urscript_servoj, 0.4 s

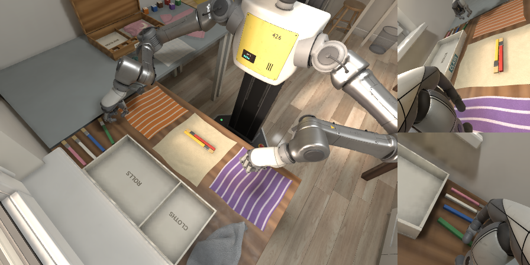R joints 36 54 -36 112 34 -83 61, 668 -327 71, -1 0 -100, 98 -20 -1, 10, tips 17 32 123, 18 70 124, 7 46 80, -11 44 71. L joints 34 79 -40 138 73 -54 12, 497 240 113, 0 0 -100, -58 82 0, 9, tips 17 -32 123, 18 -69 124, 7 -47 80, -11 -44 71. Torso joints 670. Base. Camera 881 251 774, -46 -32 -83, -64 77 6
servoj([0.6232, 0.9427, -0.6361, 1.9520, 0.5941, -1.4487, 1.0565]) # right
rq_move(231) # right
set_thumb([0.017, 0.032, 0.123]) # right
set_index([0.018, 0.070, 0.124]) # right
set_middle([0.007, 0.046, 0.080]) # right
set_ring([-0.011, 0.044, 0.071]) # right
servoj([0.6018, 1.3704, -0.6954, 2.4149, 1.2743, -0.9441, 0.2110]) # left
rq_move(232) # left
set_thumb([0.017, -0.032, 0.123]) # left
set_index([0.018, -0.069, 0.124]) # left
set_middle([0.007, -0.047, 0.080]) # left
set_ring([-0.011, -0.044, 0.071]) # left
set_torso([0.670])
set_base([0.000, 0.000, 0.0000])

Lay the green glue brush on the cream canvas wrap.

servoj([0.6843, 0.9043, -0.6452, 1.7116, 0.6010, -1.3367, 0.9687]) # right
set_thumb([0.017, 0.033, 0.123]) # right
set_middle([0.007, 0.047, 0.080]) # right
servoj([0.6015, 1.3714, -0.6948, 2.4159, 1.2748, -0.9439, 0.2114]) # left
set_thumb([0.017, -0.033, 0.123]) # left
set_ring([-0.011, -0.044, 0.070]) # left
set_base([0.000, 0.000, 0.0004])
